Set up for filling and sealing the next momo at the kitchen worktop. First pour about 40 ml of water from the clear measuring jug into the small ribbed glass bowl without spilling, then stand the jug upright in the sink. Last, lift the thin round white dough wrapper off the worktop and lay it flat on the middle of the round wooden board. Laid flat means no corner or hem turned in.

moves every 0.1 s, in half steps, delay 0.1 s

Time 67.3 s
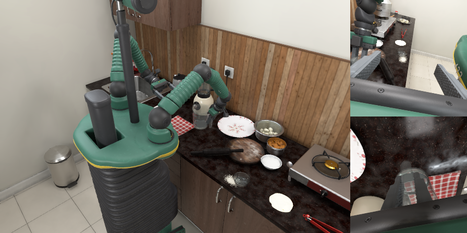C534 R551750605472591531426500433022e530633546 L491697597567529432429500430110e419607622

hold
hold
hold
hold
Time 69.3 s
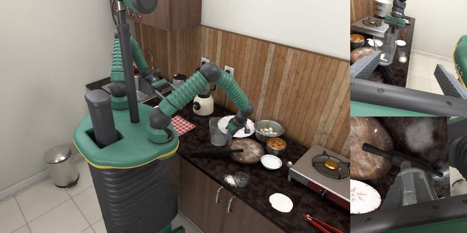C534 R574741547478593529419499441022e536620519 L492697597567529432429500430110e419607622

R540494390496508498500
R540492390495508496500
R538492389495508496500
R538494389495508496500
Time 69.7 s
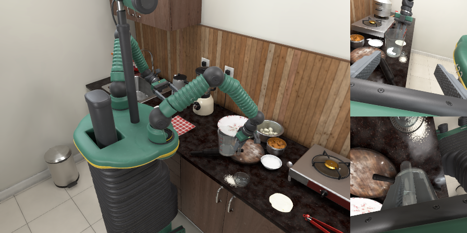C534 R584741524482595526416499446022e539622510 L492697597567529432429500430110e419607622

R538494389495508496500
R540494390495508496500
R540494390496510498500
R540492390498510497500
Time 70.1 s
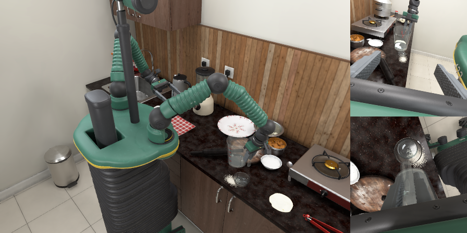C534 R592740501485596524413499451022e542625501 L492697597567529432429500430110e419607622

R540492390497508495500
R540494390495508496500
R540494390494508495500
R538494389493508493500
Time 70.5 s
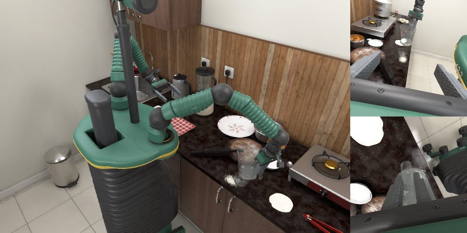C534 R602740478488597521410499456022e546633491 L492697597567529432429500430110e419607622

R536492396490508493500
R524494426479506491500
R512496462468502486500
R501496494464500484500
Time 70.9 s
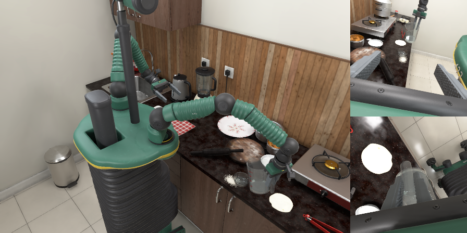C534 R609740459495599510408500460022e548640484 L492697596567529432429500430110e419607622

R494494509464500484500
R490500517465500486500
R488504518465500486500
R487508519466500487500
